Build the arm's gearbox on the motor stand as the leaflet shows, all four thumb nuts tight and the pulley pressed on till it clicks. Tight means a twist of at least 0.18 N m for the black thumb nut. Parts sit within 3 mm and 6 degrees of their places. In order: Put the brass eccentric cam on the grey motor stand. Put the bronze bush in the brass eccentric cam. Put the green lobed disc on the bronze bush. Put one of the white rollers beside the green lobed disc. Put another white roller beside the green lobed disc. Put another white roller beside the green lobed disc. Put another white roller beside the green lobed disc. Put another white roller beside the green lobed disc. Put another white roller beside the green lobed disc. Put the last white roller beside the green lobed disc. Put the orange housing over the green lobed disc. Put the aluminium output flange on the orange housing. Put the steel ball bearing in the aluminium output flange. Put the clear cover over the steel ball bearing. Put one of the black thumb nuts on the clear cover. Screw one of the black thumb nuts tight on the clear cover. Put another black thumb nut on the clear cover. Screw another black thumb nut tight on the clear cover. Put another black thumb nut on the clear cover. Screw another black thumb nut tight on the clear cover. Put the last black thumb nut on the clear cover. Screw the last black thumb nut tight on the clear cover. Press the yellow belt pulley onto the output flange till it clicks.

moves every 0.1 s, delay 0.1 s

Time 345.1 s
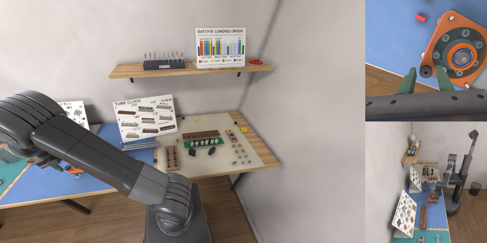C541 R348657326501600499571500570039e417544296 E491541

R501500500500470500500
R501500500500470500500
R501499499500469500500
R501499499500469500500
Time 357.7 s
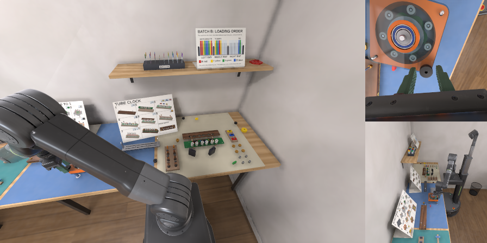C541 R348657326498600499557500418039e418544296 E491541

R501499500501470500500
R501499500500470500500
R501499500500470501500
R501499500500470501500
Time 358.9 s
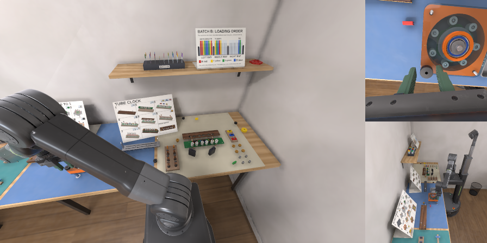C541 R348657326499600499591502542039e418544296 E491541

R502499500500470500500
R502499500500470501500
R501499500500470501500
R501499500500470500500
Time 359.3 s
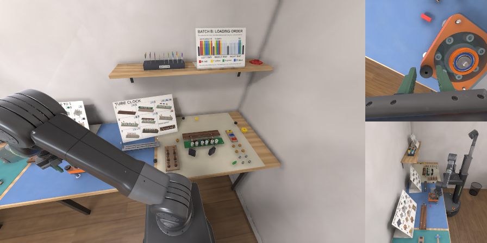C541 R348657326499600498563502578039e418544296 E491541

R500499500501470500500
R500499499501470501500
R501499499500469501500
R501499500500469500500
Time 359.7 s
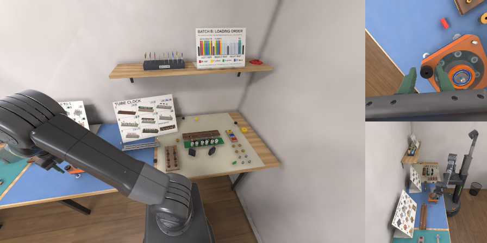C541 R348657326499600498521502598039e418544296 E491541

R501500500500470500500
R501500500500470500500
R501499500501473501500
R501499500501484501500
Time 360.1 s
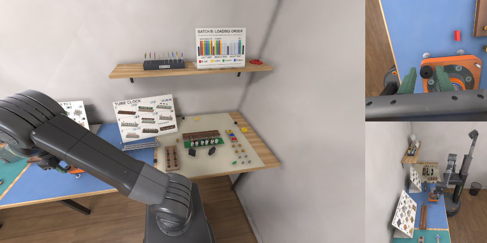C541 R348657326499600498477501597039e418544296 E491541

R501499499500495500500
hold
R501499500
hold
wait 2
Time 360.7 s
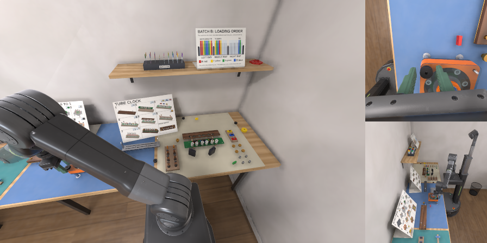C541 R348657326500600498472501596039e418544296 E491541

R501499500500500500493
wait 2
R501500500500500500493
hold
R501499500500500500493
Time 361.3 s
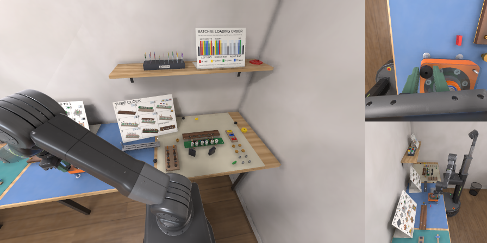C541 R348657326500600498472502596027e418544296 E491541

hold
hold
hold
R501499500500500501493
R501499500500500501504
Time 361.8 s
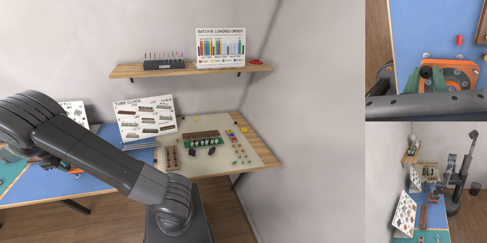C541 R348657326500600498472502596025e418544296 E491541

R501499500500500500500
hold
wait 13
R501499500500502500500
R501499500500507500500
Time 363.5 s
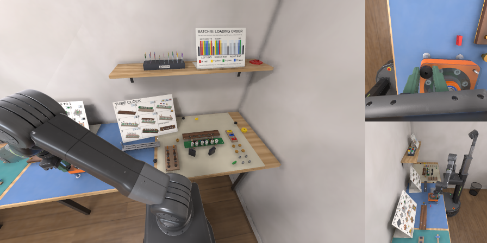C541 R348657326500600498473502596025e418544296 E491541

R501499500500512500500
R501499500500515500500
R501499500500515500500
R501499499500515500500
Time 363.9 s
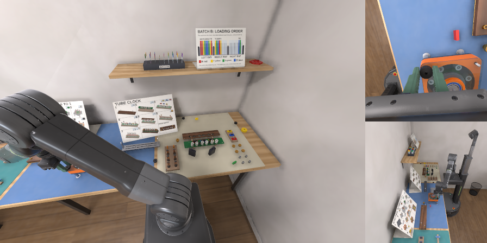C541 R348657326499600498494502600025e418544296 E491541

R501499499500515500500
R501499499500515500500
R501499500500515500500
R501499500500515500500
